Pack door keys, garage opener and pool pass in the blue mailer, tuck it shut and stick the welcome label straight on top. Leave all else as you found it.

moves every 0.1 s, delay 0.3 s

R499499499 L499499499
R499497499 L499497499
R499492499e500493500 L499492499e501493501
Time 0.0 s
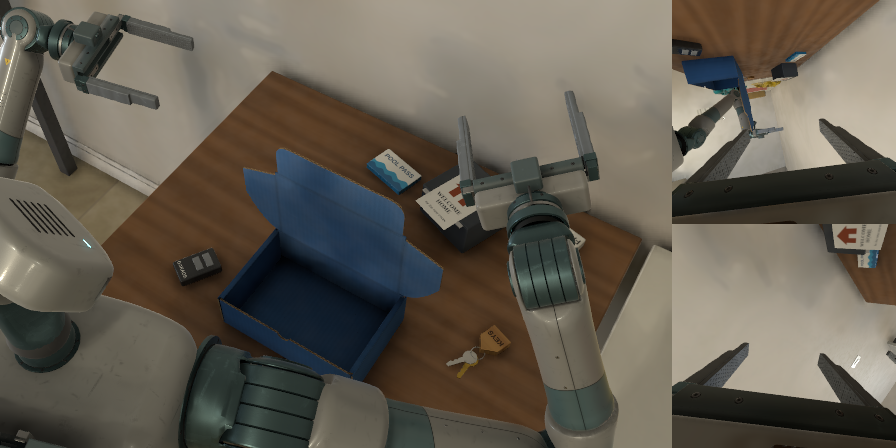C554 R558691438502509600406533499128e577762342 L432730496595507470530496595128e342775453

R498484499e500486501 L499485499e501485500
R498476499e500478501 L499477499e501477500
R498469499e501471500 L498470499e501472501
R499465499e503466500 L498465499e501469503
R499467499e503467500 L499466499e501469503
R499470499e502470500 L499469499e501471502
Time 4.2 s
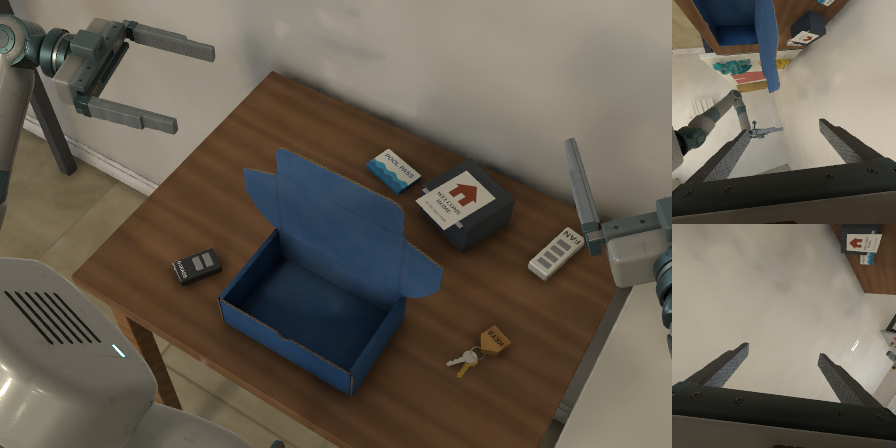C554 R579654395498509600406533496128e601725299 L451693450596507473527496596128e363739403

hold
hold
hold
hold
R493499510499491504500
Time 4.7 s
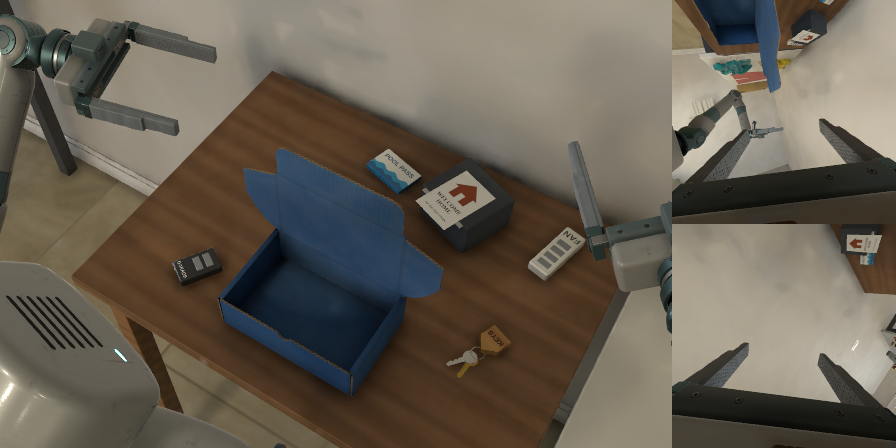C554 R579654395498509600406533496128e601725299 L451693449596507473527496596128e363739403

R486500523497481508500
R479501536495471513500
R475501540494466517500
R473499539493465521500e500492539
R472497536493466524460e495496548
R472495532493468527500
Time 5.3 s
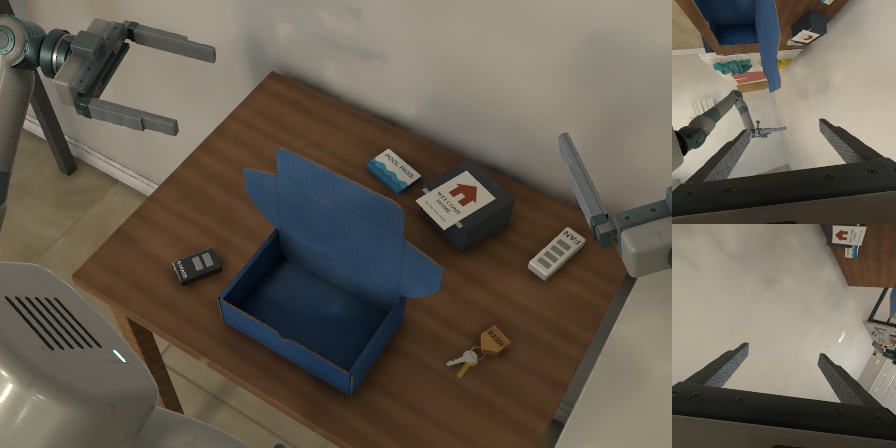C554 R575655402476512596406523474128e602723304 L451693449596507473527496596128e363739403

R473493530493471530500
R476492526492474533500
R479492525491478535500
R483492523490482537500
R486493524488486538500
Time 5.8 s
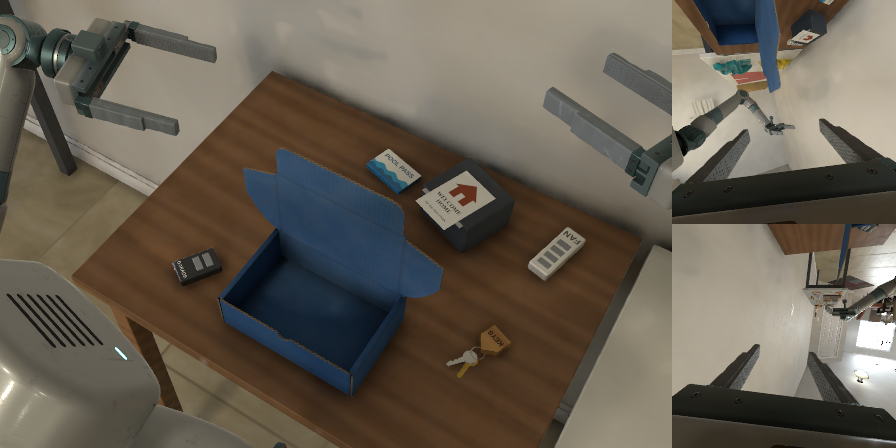C554 R564654417432503573427486433088e598723324 L451693449596507473527496596128e363739403

R490495524487490539500
R493498526485494540500
R496503528484498540500e470537507
R498507531482501539500e473536500
R499513533481505538500e478532493
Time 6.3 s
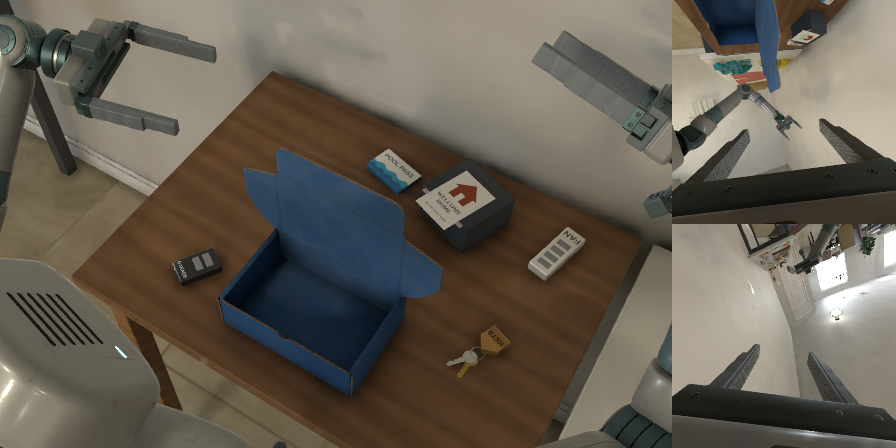C554 R558651428423474558464444426088e587734336 L451693449596507473527496596128e363739403

R500518535480507537500
R500523535479509534500
R500526534480509531500
R499526529482508525500
R498522521487506519500e528477477
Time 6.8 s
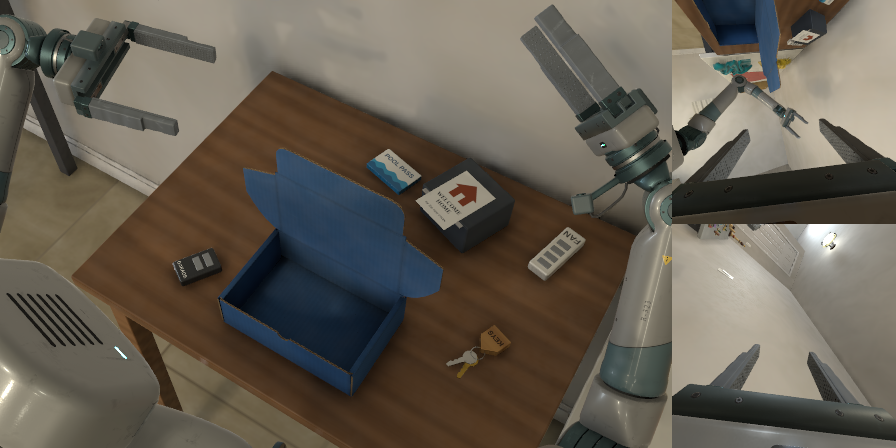C554 R557656442446454570501416446088e579746332 L451693449596507473527496596128e363739403

R494515514491504513500e502499497
R496514511492504510500e468527518
R497515512491504510500e451540529
R500517514490505510500e452535528
R500518514490505511500
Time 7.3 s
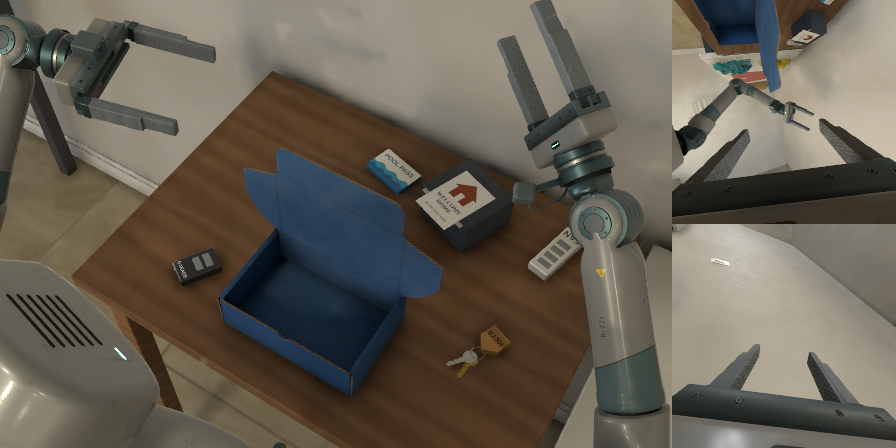C554 R556666452467457584524410464088e584744326 L451693449596507473527496596128e363739403

R496528519486506514500
R493542527480508519500
R489558534474510524500e417530545
R485568537470512526500e415522545
R481576534468511526500e422513540
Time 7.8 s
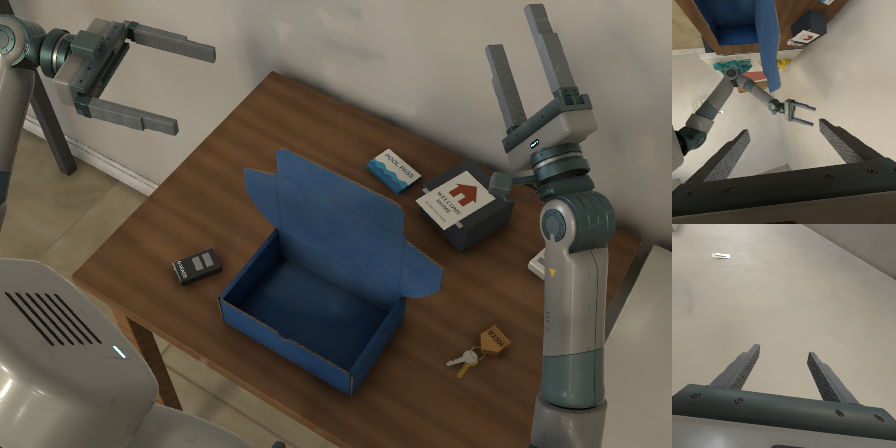C554 R555675459478467592537410476088e562758338 L451693449596507473527496596128e363739403

R479579530467510524500e432505536
R477582526466508523500e445499531
R475583523466506521500e456494529
R474585519466504520500e468490526
R473584516466501519500e478487525
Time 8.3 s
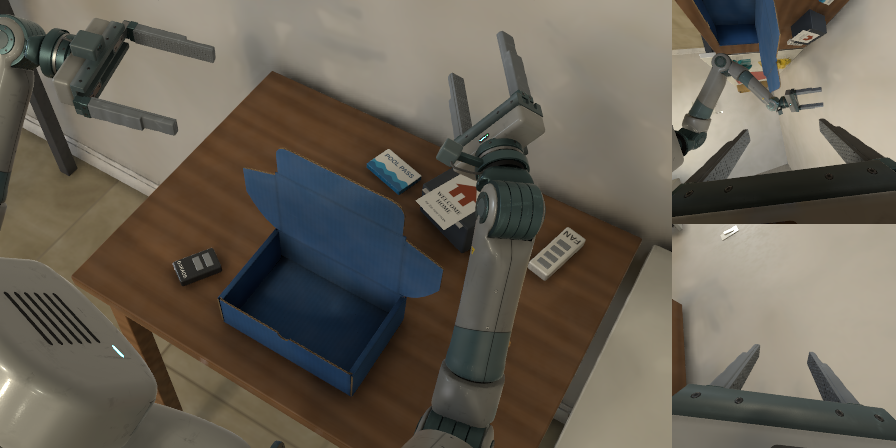C554 R548704473497505600565424506088e531764353 L451693449596507473527496596128e363739403

R472584512464498518500e503483521
R472584510463494518500e526477520
R475581508463491516500e538469523
R480577507463487515500e540460529
R485565507466485513500e531453536
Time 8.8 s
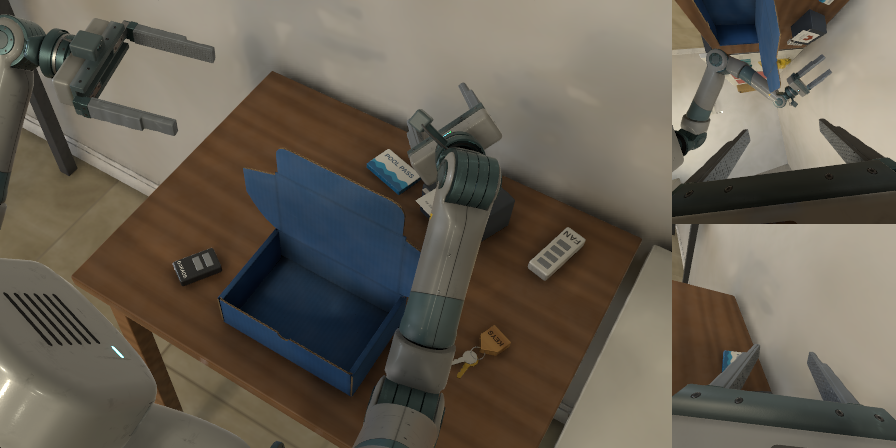C554 R537739481492551586582455534088e525759362 L451693449596507473527496596128e363739403

R490551507471484511500
R494532505480487508500
R497515502489492504500
R499504499
hold
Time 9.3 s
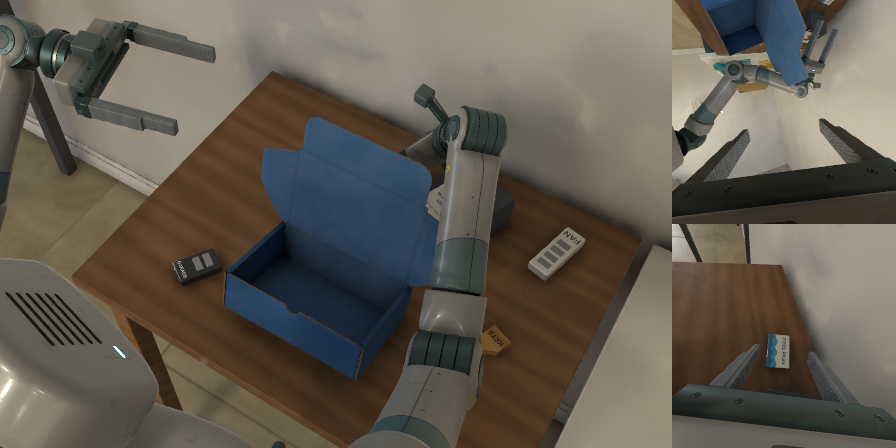C554 R529768485467581549578495562088e537742375 L451693449596507473527496596128e362739403

hold
hold
hold
hold
R500498498
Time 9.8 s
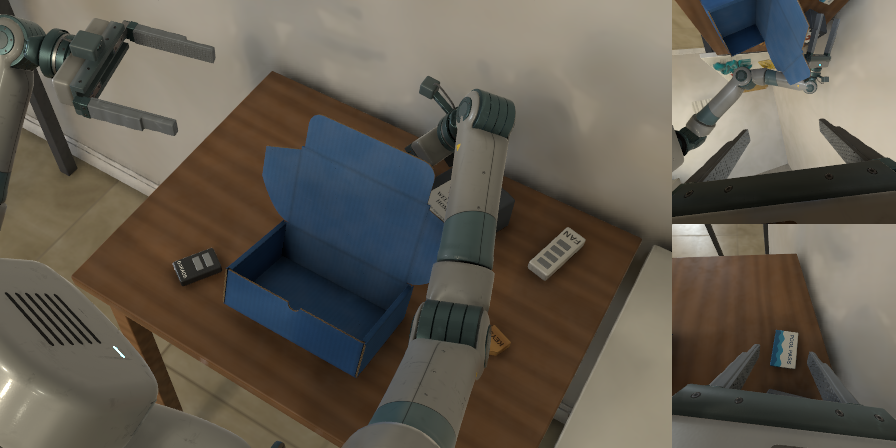C554 R529771486463583542575500566088e537739377 L451693449596507473527496596128e362739403

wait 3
R503497498
R516489493502499502500
R531480487504498504500
R549470481506498506500
R558464477507497507500
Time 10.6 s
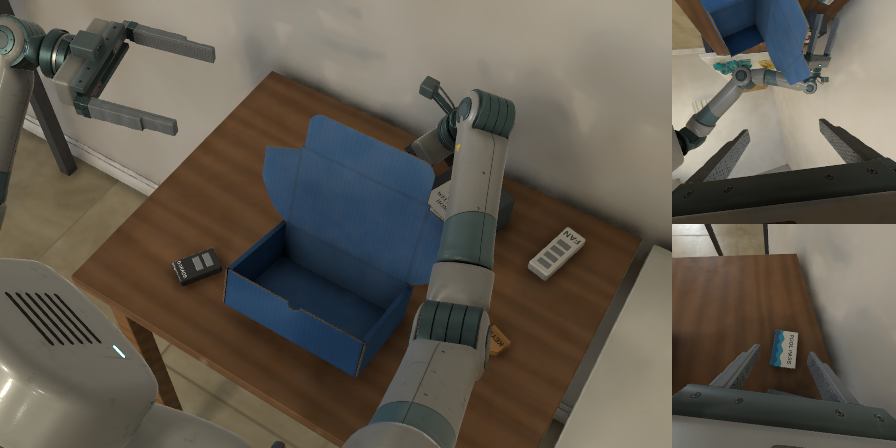C554 R529770485463583542575500566088e538739377 L451693449596507473527496596128e362739403

R564459476508497508500e539487488
R564457475509496508500e539483489
R563456474508496508500e538479490
R555459473506497505500
R523480477498503498500
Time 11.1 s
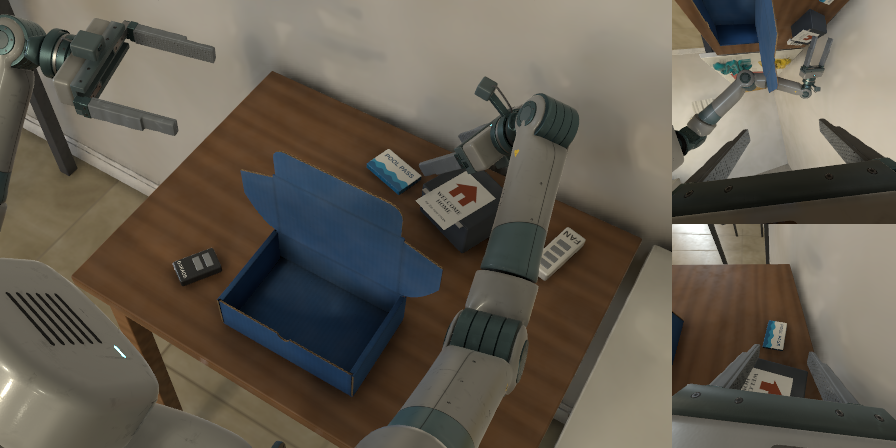C554 R550758478455575547573501569088e553736371 L451693449596507473527496596128e362739403

R489504482491509490500e498514490
R476523482486515488500e493525485
R483527480487517490500e495525482
R497519482492514494500
hold
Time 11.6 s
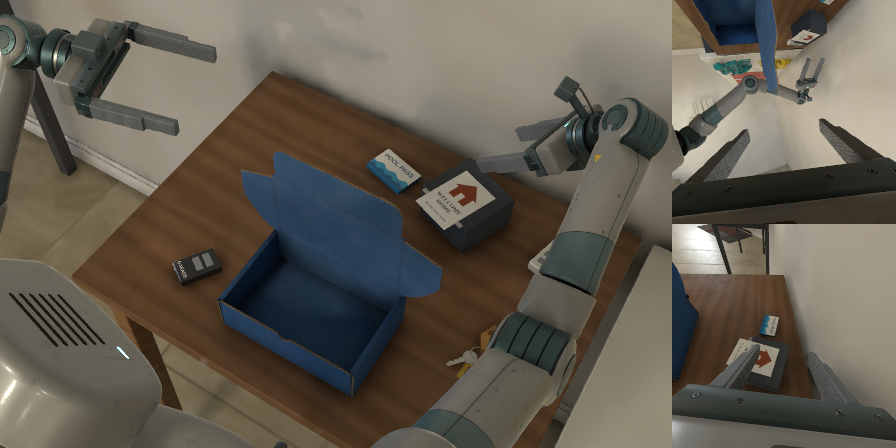C554 R563749469456576549575500567088e559737366 L451693449596507473527496596128e362739403

R501503495
hold
hold
hold
hold
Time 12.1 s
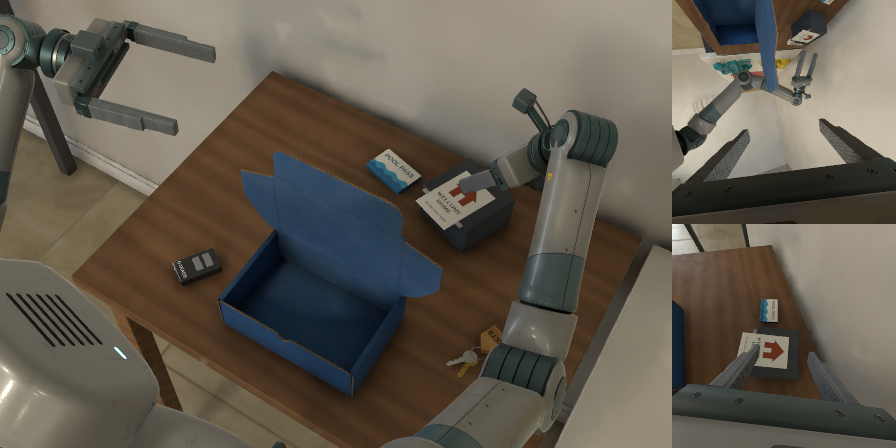C554 R561755464469583547584500555088e559742362 L451693449596507473527496596128e362739403

B500500499
B500503492
B501509478
B503516461
B504522446
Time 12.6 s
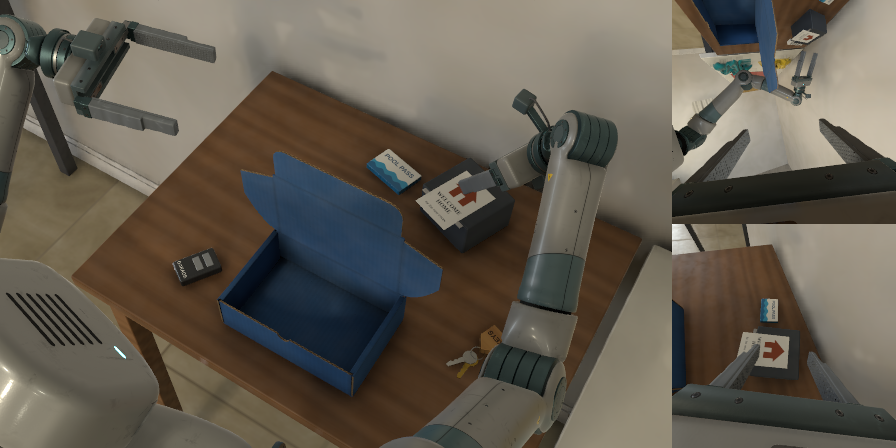C554 R561755464469583547584500555088e559742362 L451693449596507473528496596128e363739403

B505527436
B505530429
B506530425
B506529426
B506527431
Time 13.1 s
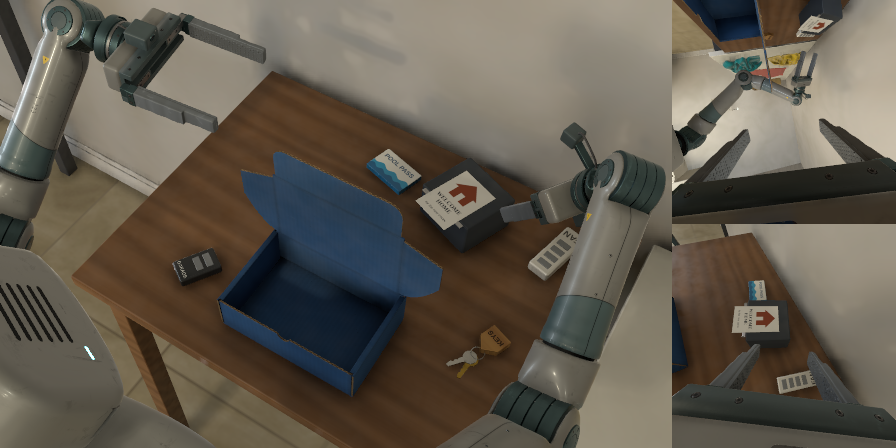C554 R582755442479583552593500538088e560742342 L471693449589507455546496589128e376739421

B504524441
B503519453
B502513469
B501506485
hold
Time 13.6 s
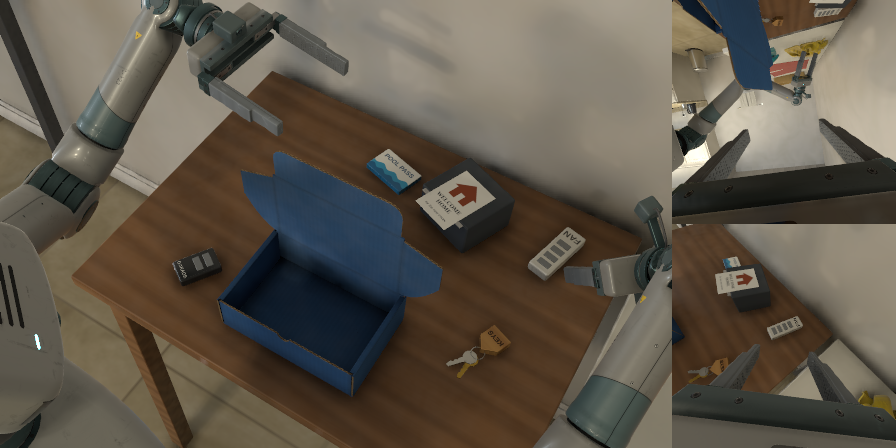C554 R601755413491583555599500516088e557742320 L494693445576507436565496576128e395739439

hold
hold
hold
hold
L502496506490501501500
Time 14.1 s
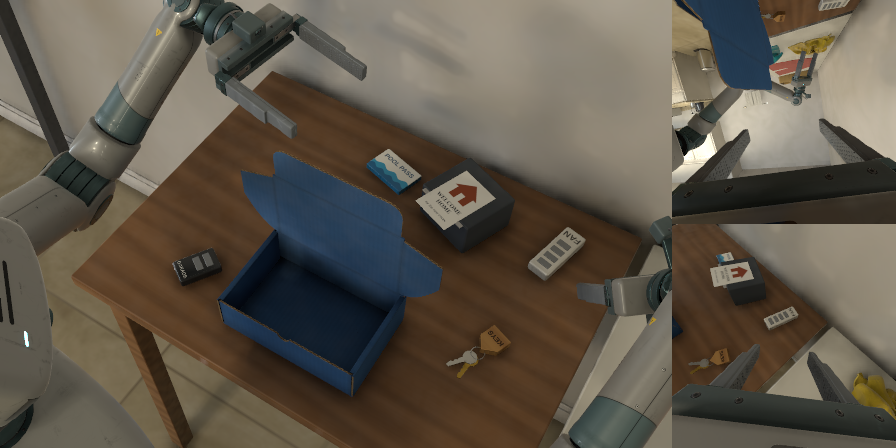C554 R602755409493583556599500513088e557742318 L497693443575507434567496574128e397739441

L506492513480502502500
L509488521469503504500
L511487526462504505500
L511488529459503506500
L512490531458502507492
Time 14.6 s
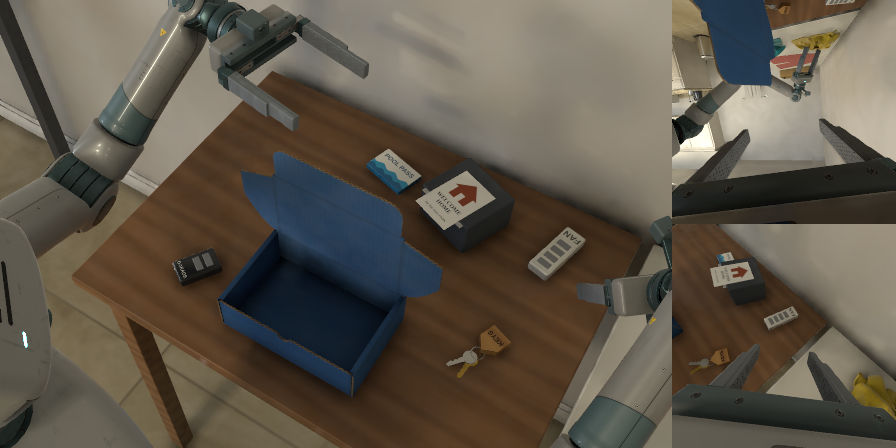C554 R602755409493583556599500513088e557742318 L498691447573497432568510573128e400739440

L511493533458501508500
L510496534458501508500
L509499535458500509500
L509502535458499510500
L509506535458498511500e497519484
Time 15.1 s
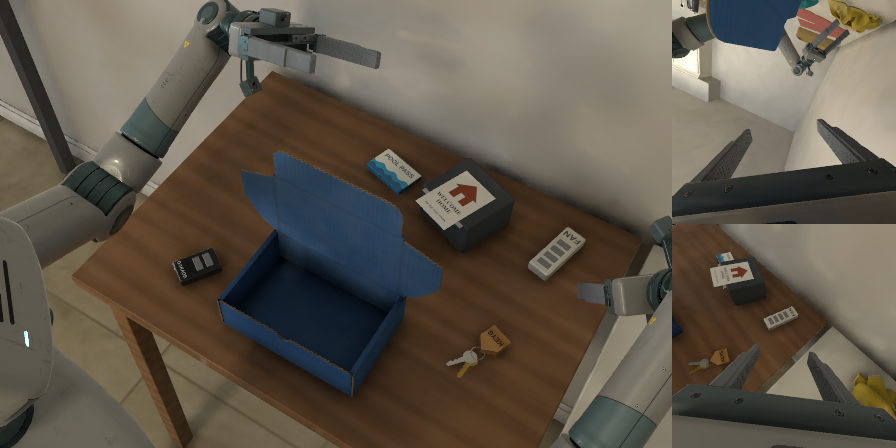C554 R602755409493583556599500513088e557742318 L503688460573465441567555550120e406742437

L508509536458497512500e493520484
L507514536459496512500
L506516535459496512500
L505520535459495512500
L504523534459494512500
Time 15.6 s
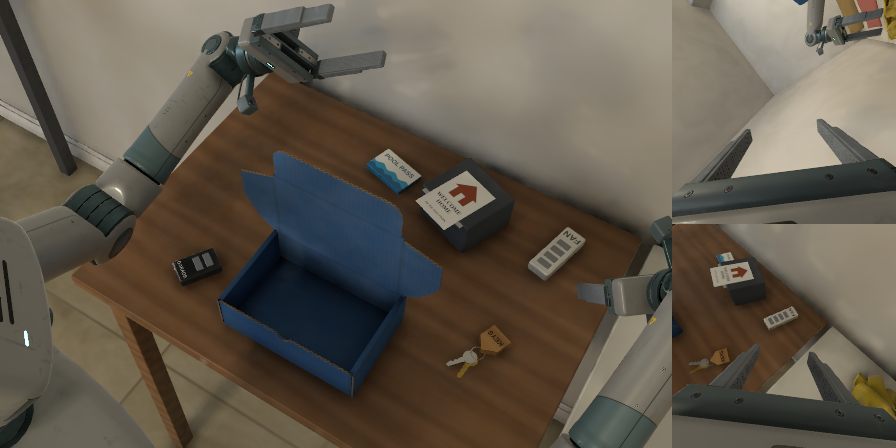C554 R602755409493583556599500513088e556742318 L507690474580450466557581513120e405748432

L504527532459492512500
L503530531459491512500
L503533529460490512500
L502535527461489512500
L501532522465489510500
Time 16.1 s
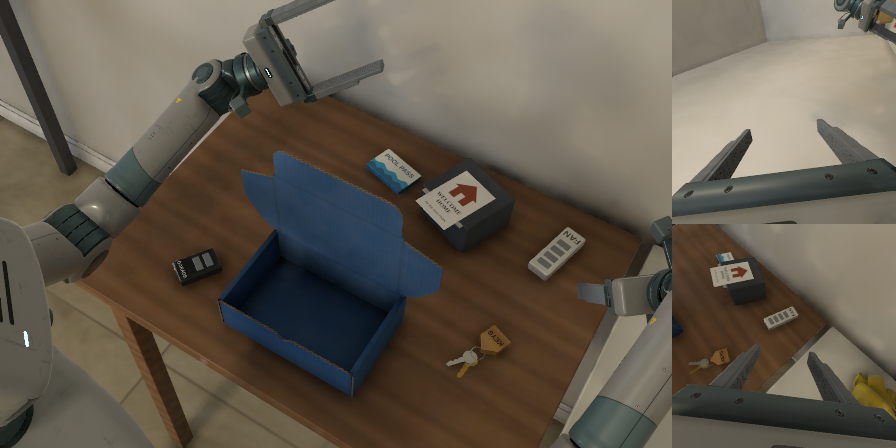C554 R602755409493583556599500513088e557742318 L509699488589455503543584467120e395755427

L499529518469489509500
L498529515471489508500
L497532516471488508500e477432543
L497537516469487509500e491437536
L498543515466485511500e503445529
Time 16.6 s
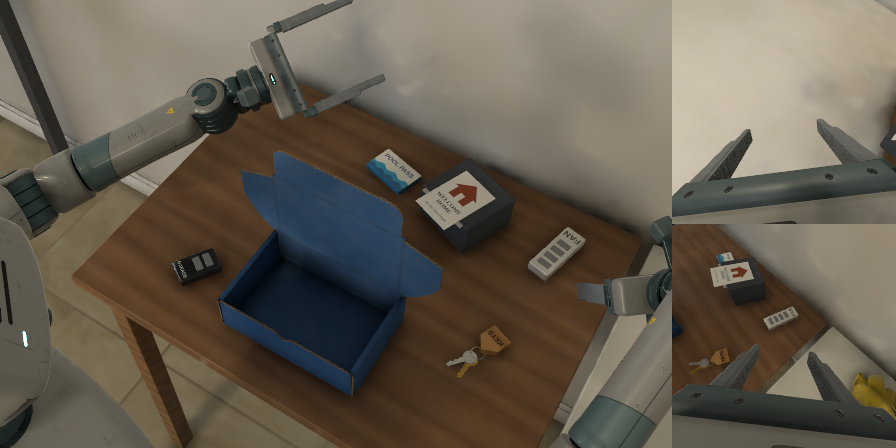C554 R602755409493583556599500513088e557742318 L511712498591477534540563434120e375745437

L498546512464483512500e513450525
L498549509463482514500
L498550505463481514500
L499550501463481515500
L499550498464480515500
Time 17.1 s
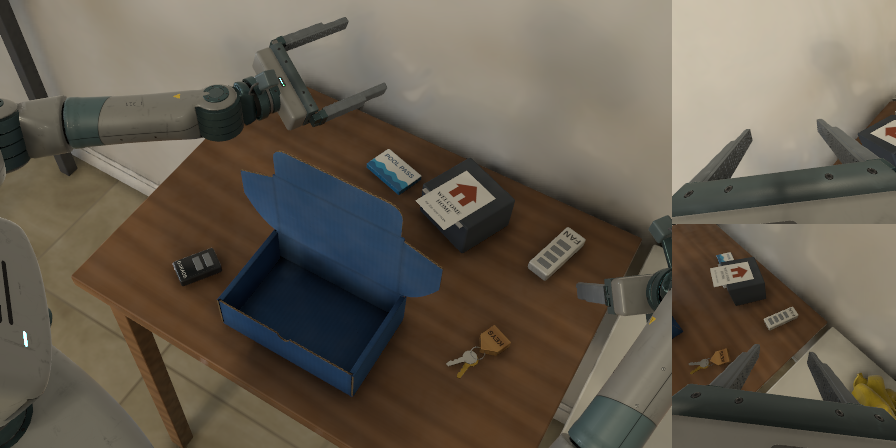C554 R602755409493583556599500513088e557742318 L510731505581513557552530420120e371717453

L499549494465480517500
L499549491465480518500e553482504
L499549487466481520500e559483501
L500548484467481522500
L500543482470483522500
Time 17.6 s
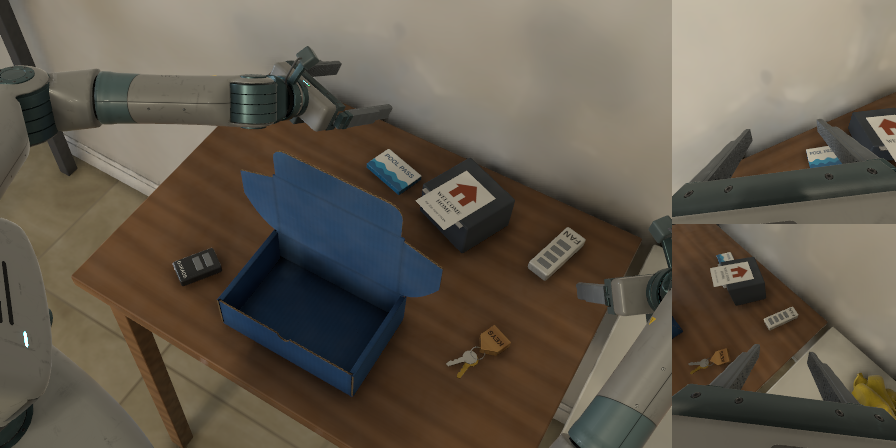C554 R602755409493583556599500513088e557742318 L510749505560554560568505427120e382709457

L500536482475486520500
L499524485482490514500
hold
L498504496496498503500
L498500499
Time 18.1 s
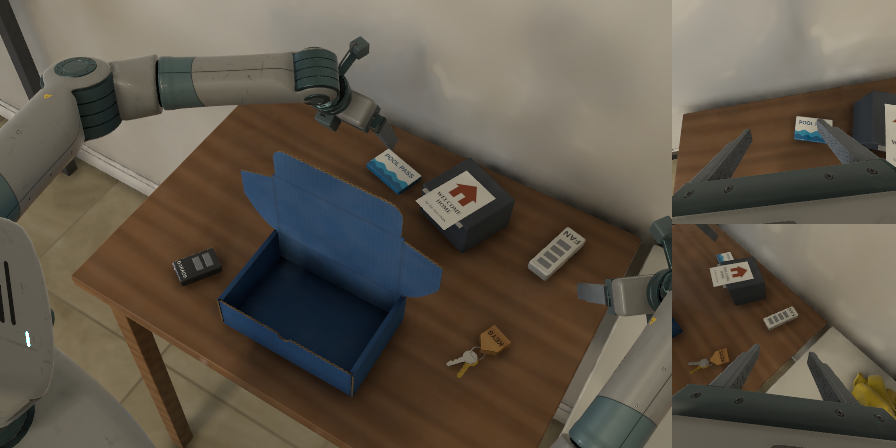C554 R603756409493583556599500513088e557742318 L510769499524590537585499447120e410704455

hold
hold
hold
hold
L499498498
hold
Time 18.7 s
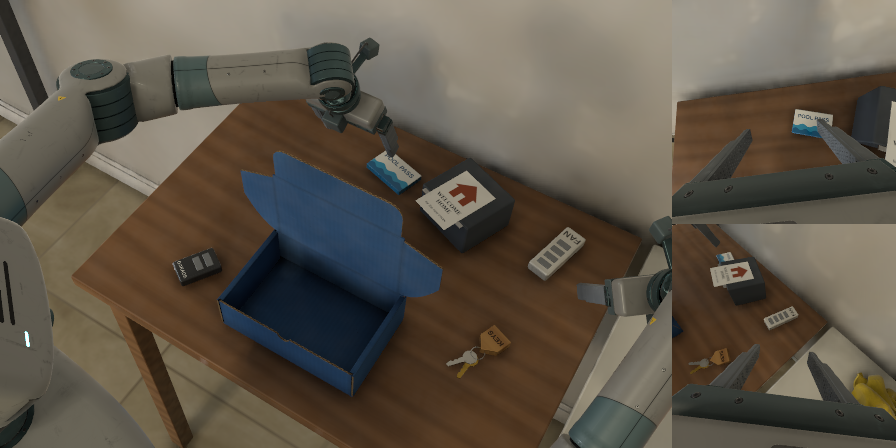C554 R602755409493583556599500513088e557742318 L510770498521592534586500448120e413704454

hold
hold
L509504491500507500500
L519511483500515500500
L529519475500522500500
L531523475501524500500
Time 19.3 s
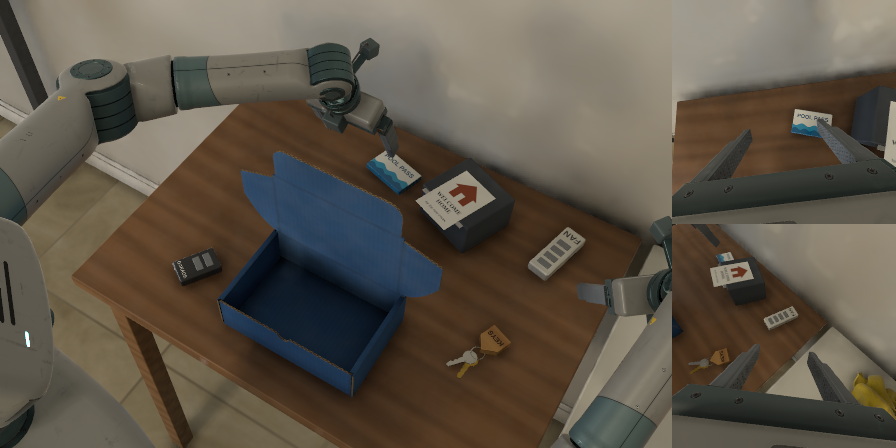C554 R602755409493583556599500513088e557742318 L510770497521591534585500447120e413704454

L527527483501519500500e522511489
L520529493
L513526501500505499500
L508521504
L504512503
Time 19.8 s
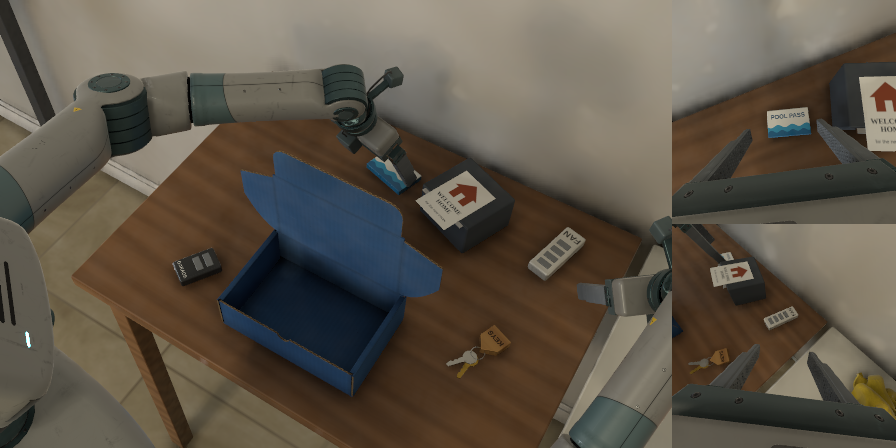C554 R602755409493583556599500513088e557742318 L522780490529592527567501426120e419708450

L501506502500500500461
L499501500
hold
hold
hold
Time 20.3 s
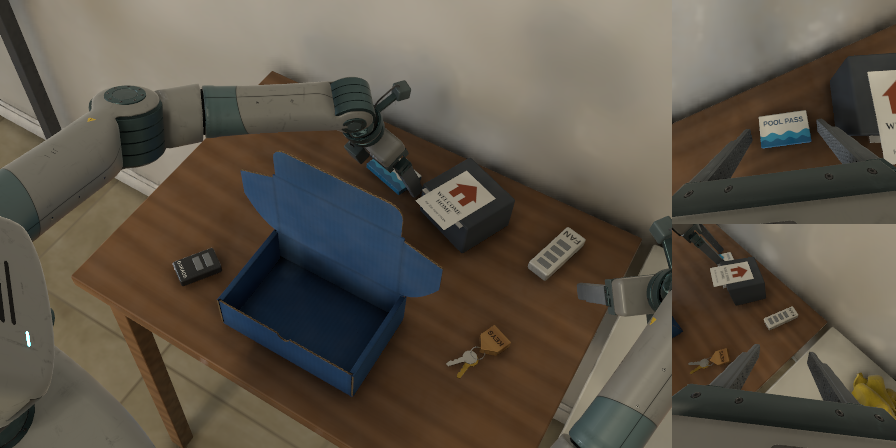C554 R602755409493583556599500513088e557742318 L524786491530591527566500425090e423711448

hold
L499482499
L498464496500500500490
L497444488500502499500
L495435476500504500500e486472513
L493430466500505499500e484469514
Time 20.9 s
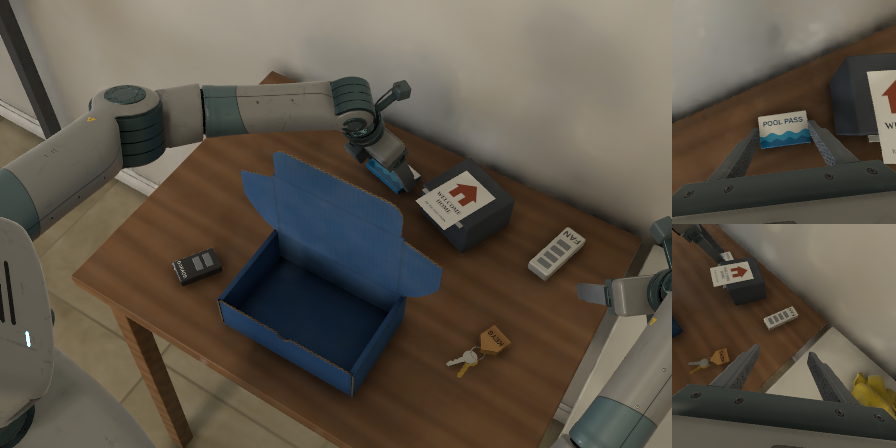C554 R602755409493583556599500513088e557742318 L524784491530591527566500425089e423711448

L490429459500505500500e486467513
L488429456e488467511
L487430454500503500500e491468509
L486431453500501500500e494467507
L484432452
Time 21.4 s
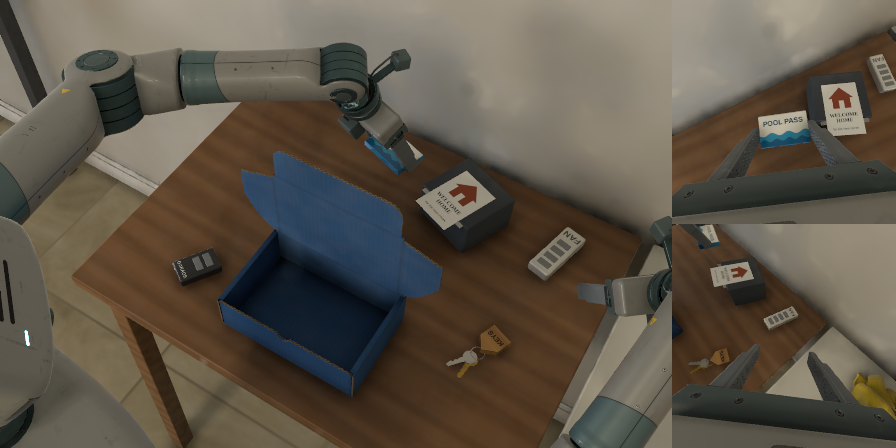C554 R602755409493583556599500513088e557742318 L522755478533591526562500421089e414697455

L482433451500498501500
L481434450500497501500
L479437448500495501500
L477440446501494501500
L474445442501493501500e512464496
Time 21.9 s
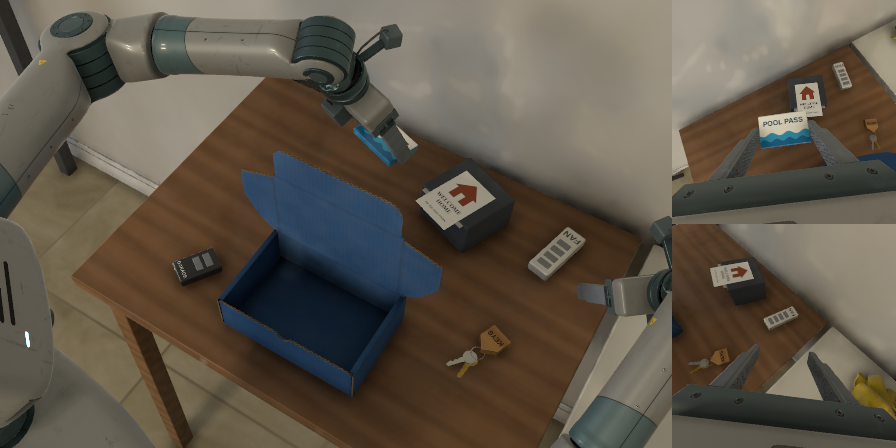C554 R602755409493583556599500513088e557742318 L517730461533591527562501422089e412686457

L471451439501491501500e510448494
L467465435500489501500e508437491
L463481433500487501500e507433488
L461508435499486501500e511457489
L462532442499487501500e517485491
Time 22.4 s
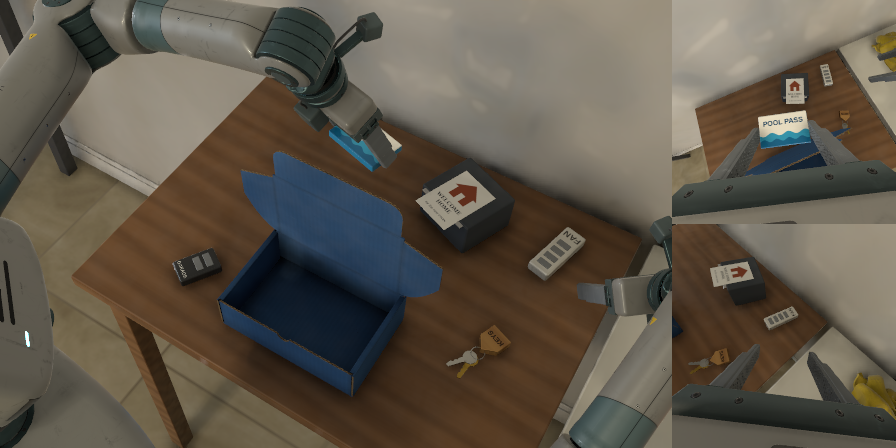C554 R602755409493583556599500513088e557742318 L507707438530590532569502428089e415671457

L466555453498489501500e520517496
L472567464498491500500e518520497
L477575473498493500500e516528499
L480578479498495500500
L482579484498496500500
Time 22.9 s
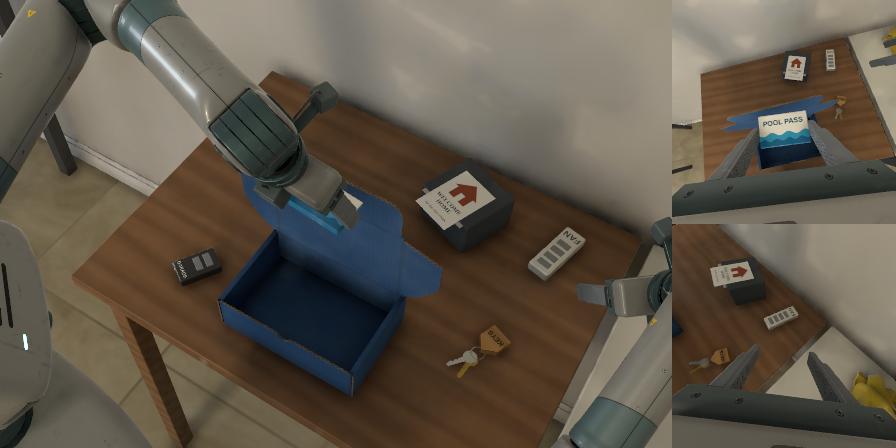C554 R602755409493583556599500513088e557742318 L493715414524590536581502441089e420655453

L485579488497497500500
L488571491
L490560493498499500500e498547501
L493539495e499530499
Le499514499
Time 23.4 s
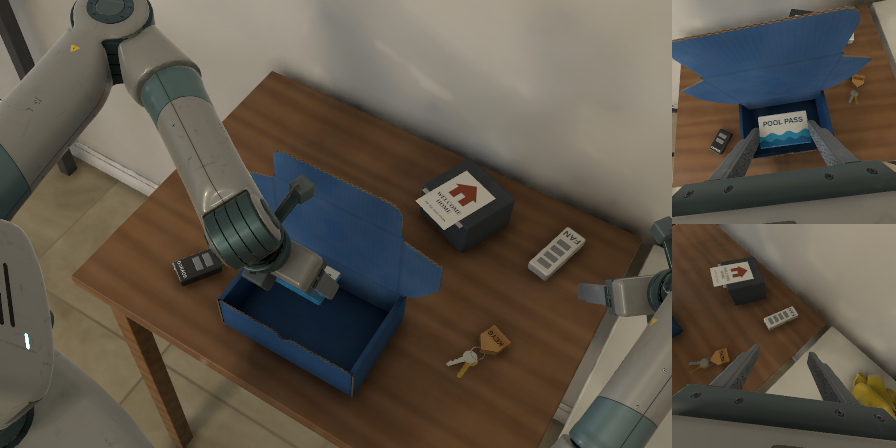C554 R602755409493583556599500513088e557742318 L486751406521591535585501448089e426677453

hold
hold
hold
hold
hold
